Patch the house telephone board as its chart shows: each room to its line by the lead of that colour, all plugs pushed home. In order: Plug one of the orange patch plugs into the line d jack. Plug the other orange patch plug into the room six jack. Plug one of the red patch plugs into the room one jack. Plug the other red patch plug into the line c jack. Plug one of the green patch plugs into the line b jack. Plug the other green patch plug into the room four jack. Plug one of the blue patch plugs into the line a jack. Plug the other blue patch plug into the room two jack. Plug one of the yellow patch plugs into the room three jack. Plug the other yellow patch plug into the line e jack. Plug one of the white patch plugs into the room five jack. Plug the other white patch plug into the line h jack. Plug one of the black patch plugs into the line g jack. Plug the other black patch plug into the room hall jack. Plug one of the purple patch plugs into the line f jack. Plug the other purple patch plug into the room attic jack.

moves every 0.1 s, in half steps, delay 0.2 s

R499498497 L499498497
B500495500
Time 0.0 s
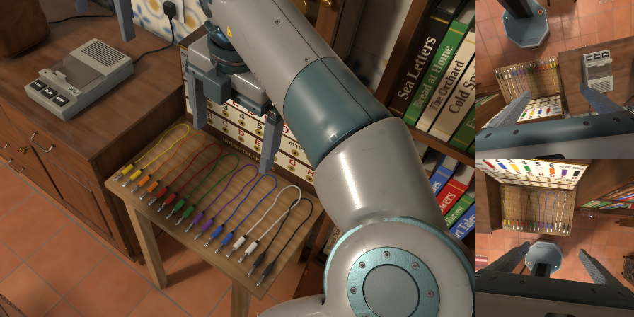C552 R498631357500600500576500435128e529578279 L436622425500600500424500565128e356573400

B501482500
B502466500
B503453500
B504447500
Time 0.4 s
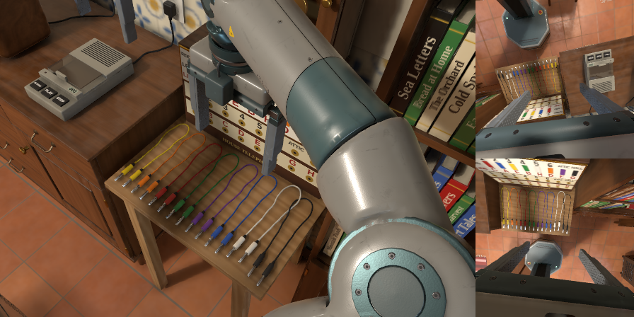C552 R500631355501600499576499435128e531578277 L438622423501600499424501565128e358573399

B504448500
B503456500
B501471500
B500488500
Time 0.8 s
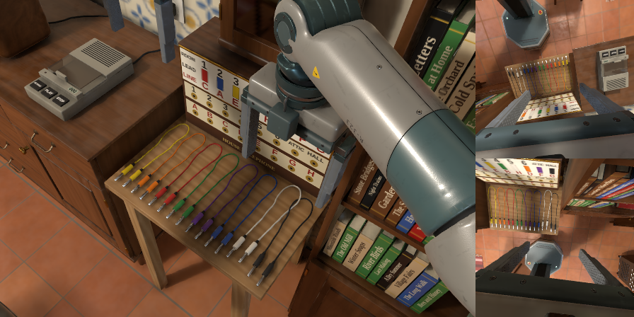C552 R520631340500600500576500435128e548578265 L458622408500600500424500565128e376573386

hold
hold
hold
hold
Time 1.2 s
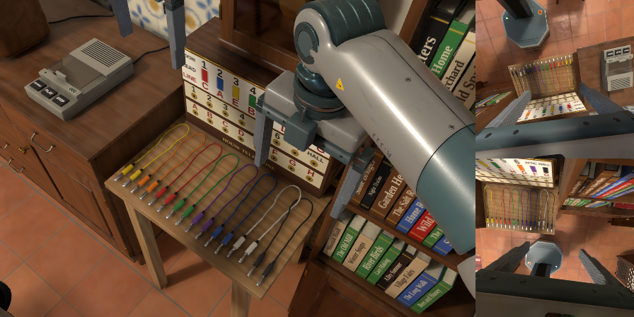C552 R522631339500600500576500435128e554578261 L460622407500600500424500565128e381573382

hold
hold
hold
R498494499 L498502499500500500482
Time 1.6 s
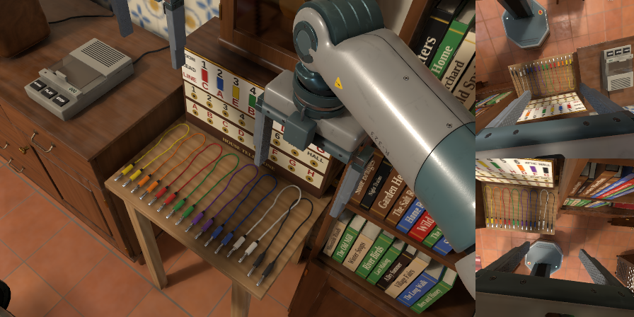C552 R523631338500600500576500435128e554578260 L461622406500600500424500565128e381573382

R497470503 L498522499
R496442507500498500500 L497550501499500502476
R491406514500496500500 L494586506497500503500e494548544
R489384522500492500500 L492612510492498506482
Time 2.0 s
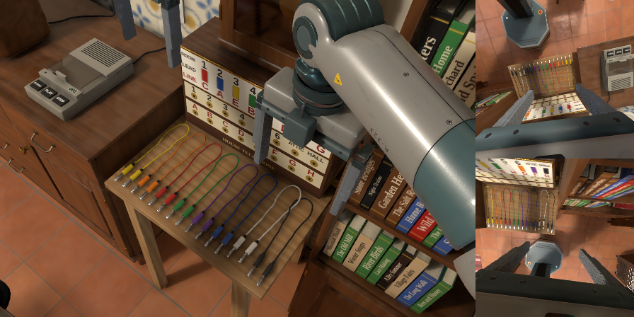C552 R523629338500600500576500435128e554578261 L461624406500600500424500565095e381573382

R487374527e432458539 L491634514489498507500
R486380529501492498500e418448538 L491646514486498510482
R487400525e420452532 L490654511484498511500e515586562
R490424518501496498500e432462526 L489654509483498513482e521594564
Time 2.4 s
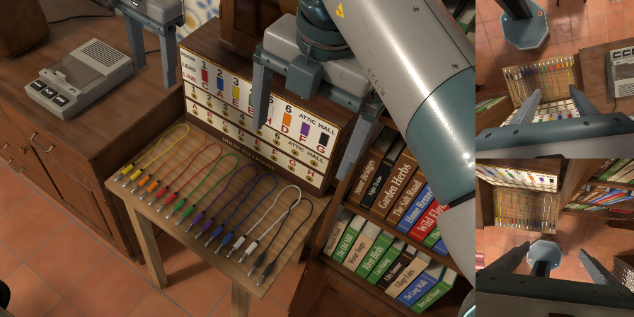C552 R521609343499600500579500438128e543571266 L460645409496600495423500564056e380584391

R495456509e456478517 L486656510480496515500e526596561
R499478504 L486656510480498515482e532588551
R501492498 L484656509480496515500e532600551
L483654507482498515500e530606548
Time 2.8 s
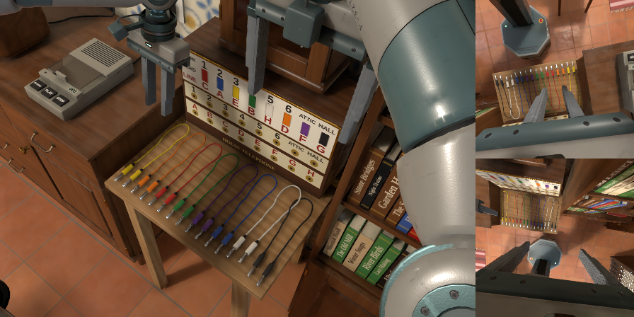C552 R519599346500600500580500440128e535566269 L458668411489598485422501563024e382595399

L479654506482496515500e530606544
L473652506482498515500e528596535
L457640496483498513500e509596530
L439626486485498512500e485596527
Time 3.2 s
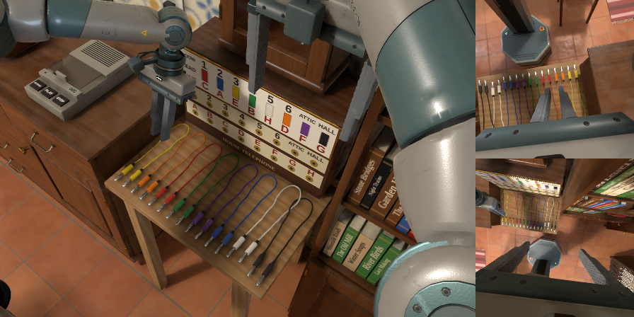C552 R519599346500600500580500440128e534565269 L455693412481595474421501561020e387611407

L428602476488498511500
L426580469491498508500
L446562473
L468550483497500503500
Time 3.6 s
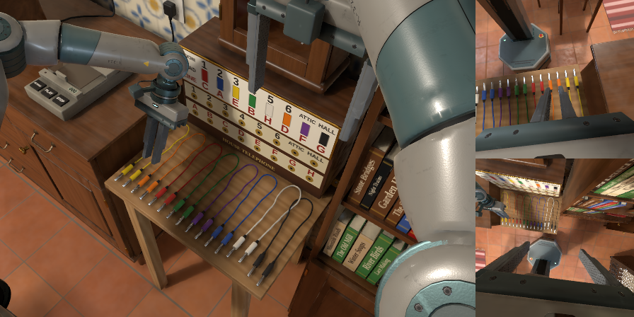C552 R519599346500600500580500440128e534565269 L445714410474590466420500561020e385626411

L488532492
L497516497
hold
hold
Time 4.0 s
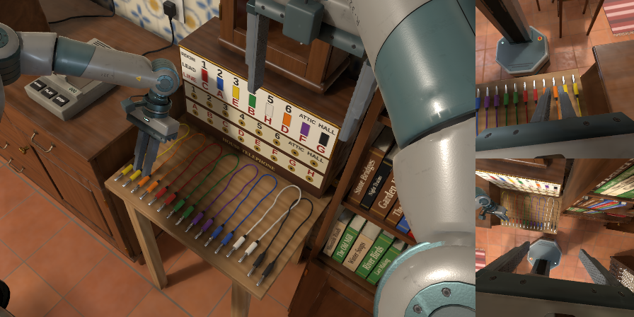C552 R519599346500600500580500440128e534565269 L440722408473589464420500560020e381631412

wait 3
R502498494 L501496496
L502494494
hold
R500498494
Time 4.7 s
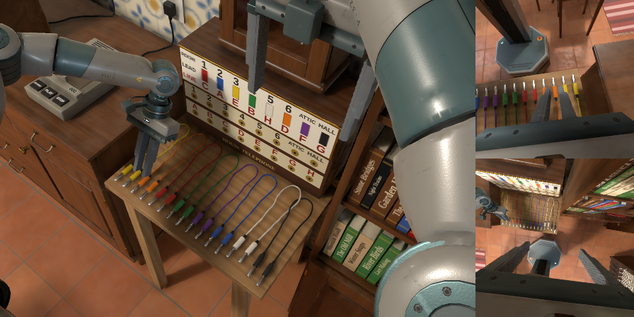C552 R519599346500600500580500440128e534565269 L440722408473589464420500560020e381632412

hold
hold
hold
L499522497
L499542497
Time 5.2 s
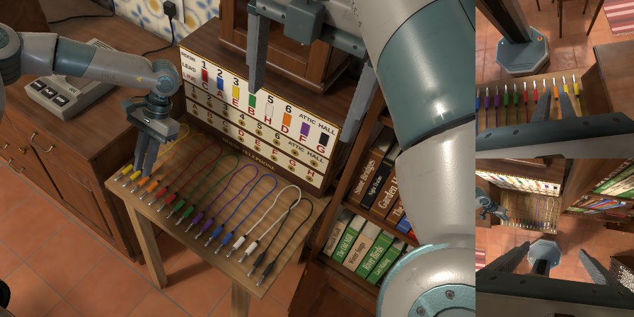C552 R519599345500600500580500440128e534565268 L440722408473589464420500560020e381632412

L499554497e520524504
L499550497e518522504
L501536498
L499524497
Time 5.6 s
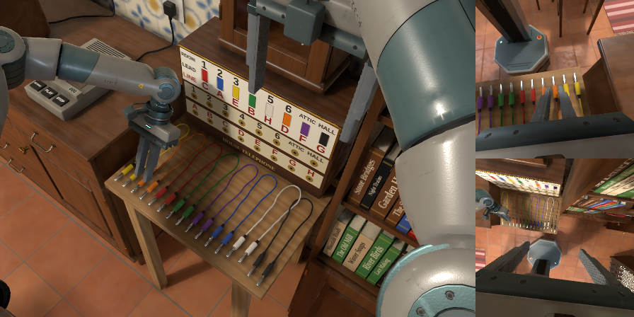C552 R519599345500600500580500440128e534565268 L440728407472589464420500560020e382634412

hold
L499504497
L499504497500500500480
hold
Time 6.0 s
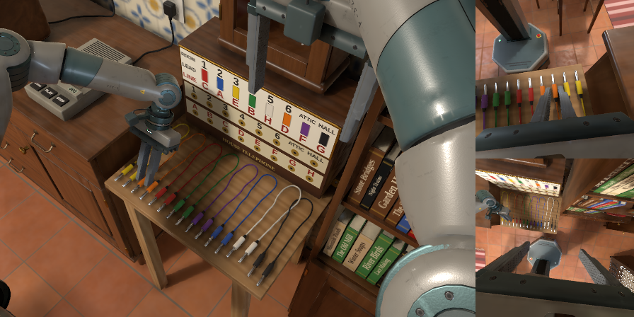C552 R519599345500600500580500440128e534565268 L440732407473589464420500561020e383636413

hold
R501498498
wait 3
L504478495502496501500
L512454496508488503500
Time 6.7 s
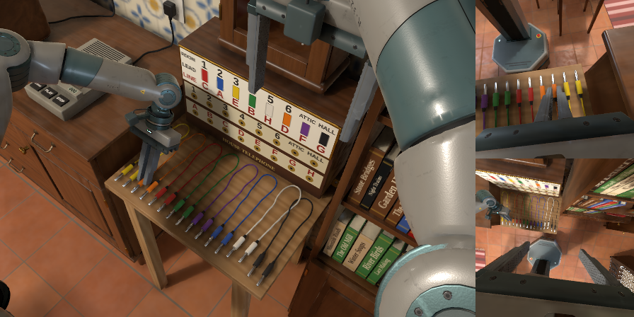C552 R519599345500600500580500440128e534565269 L440732408473589464420500561011e383636413

L528434492519464506500
L543428491533438509500e503440491
L559440488543414510500e510436489
L567454489547400509500e523434487
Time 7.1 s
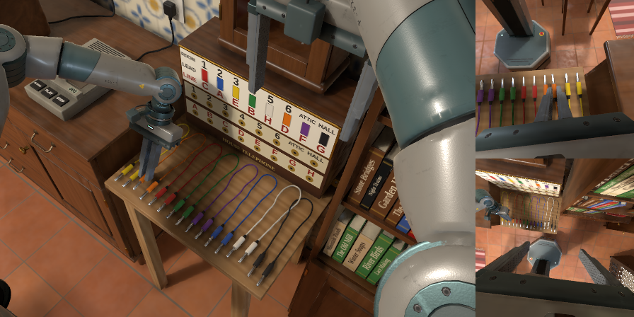C552 R520599346500600500580500440128e534565269 L442726407475591466414495551011e383633412

L573468489546392507500e528440486
L573478491544390502500e532444485
L572482492541388497500e530448485
L569486496538386494500e535450484
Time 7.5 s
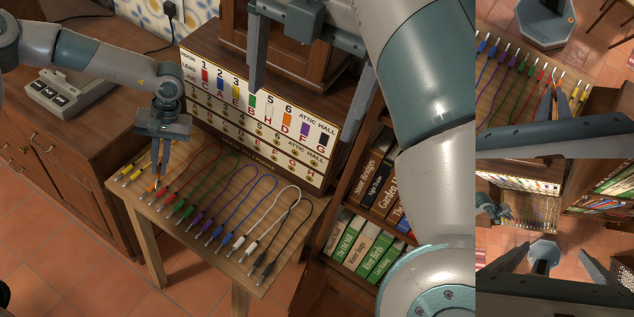C552 R520599345500600500580500440128e534565269 L453719406484597480402483496011e385622410

L568486499534384488500e533452484
L568488504530386485500
L565490507528386480500
L565492509525390477500
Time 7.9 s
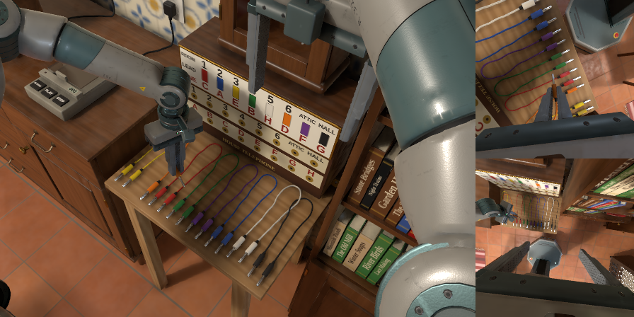C552 R519599345500600500580500440128e534565269 L464717406496600495424493435011e390613408

L561492512520392473500e540464482
L560494516516394470500e536476487
L561494520514394465500e520512503
L561496525511392461500e503560524
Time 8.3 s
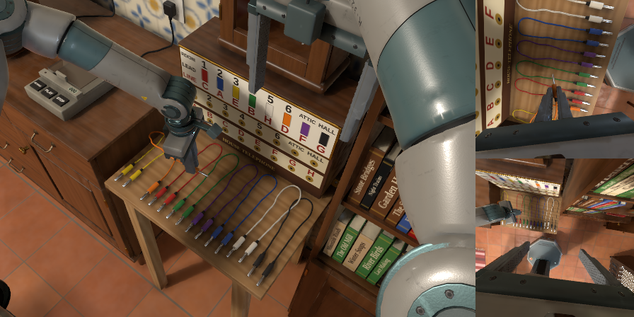C552 R520599345500600500580500440128e534565269 L475716408507599509476511404011e396607405

L563500532508390456500e492598537
L565502540506390451500e495596534
L564502549504398451500
L561502550503410453500
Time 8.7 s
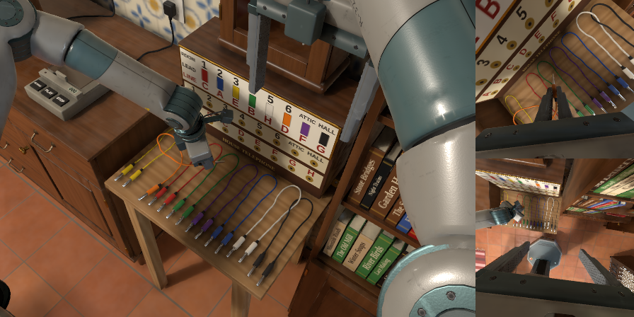C552 R520599345500600500580500440128e534565269 L485716412518596523538515409011e397612407

L554504547501436465500
L544506540501464477500
L530506529
L516502516
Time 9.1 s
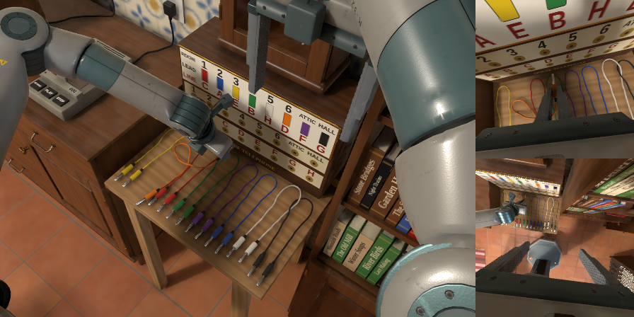C552 R520599345500600500580500440128e534565269 L496717421527590535579501438011e400624410

hold
hold
hold
L500500500
L501502504
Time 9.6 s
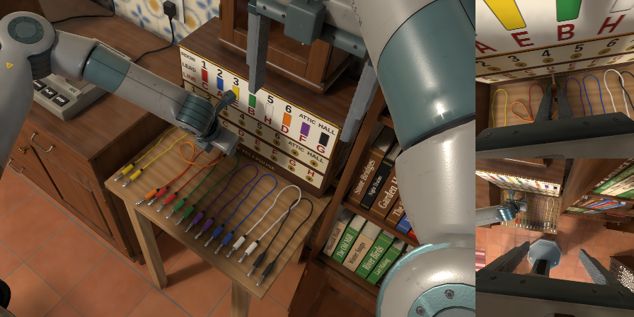C552 R520599345500600500580500440128e534565269 L498717423528589536580500439011e401625410

L504502508
L506500508
L508498509
L509498509
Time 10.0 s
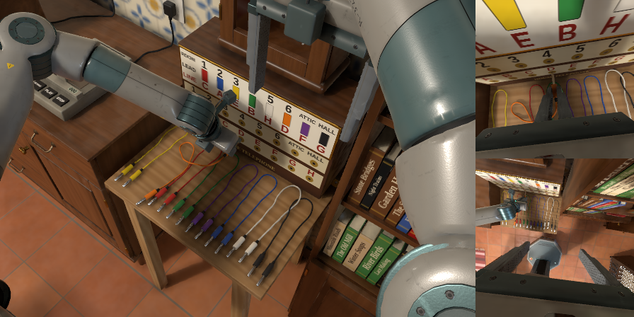C552 R520599345500600500580500440128e534565269 L498718424528589536580500439011e401626410

L509498509
L508498509
L506496506
Le511496497
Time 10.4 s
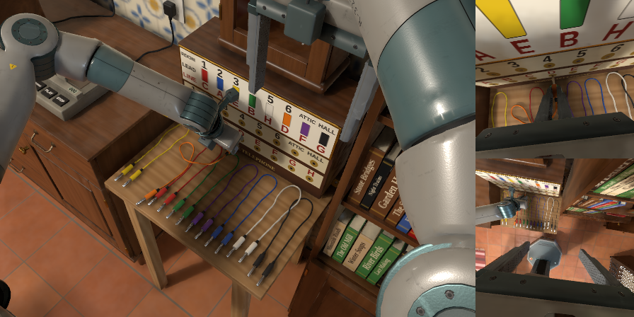C552 R520599345500600500580500440128e534565269 L499718426528589536580500439011e402626410

hold
hold
hold
hold
